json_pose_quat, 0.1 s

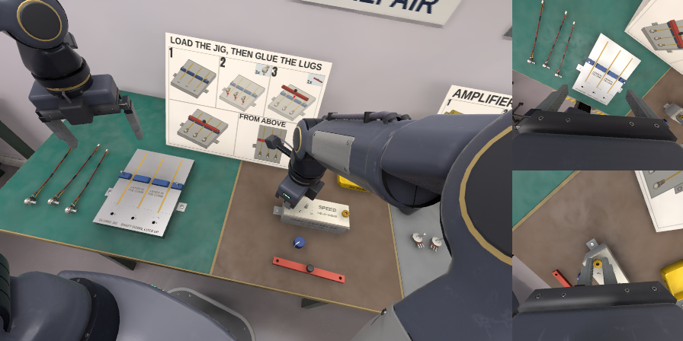R 465 -126 72, 0 0 -100, 97 -26 0, 16. L 361 260 203, 0 0 -100, 62 -78 0, 110. Base. Camera 178 -111 575, 54 16 -83, 40 -91 8
{"right": {"position": [0.465, -0.126, 0.072], "rotation": [0.001, 0.792, 0.610, 0.002], "gripper": 0.016}, "left": {"position": [0.361, 0.260, 0.203], "rotation": [0.001, 0.944, 0.329, 0.001], "gripper": 0.110}, "base": [0.000, 0.000, 0.000]}

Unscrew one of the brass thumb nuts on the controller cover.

{"right": {"position": [0.464, -0.126, 0.072], "rotation": [0.001, 0.755, 0.656, 0.002], "gripper": 0.000}}
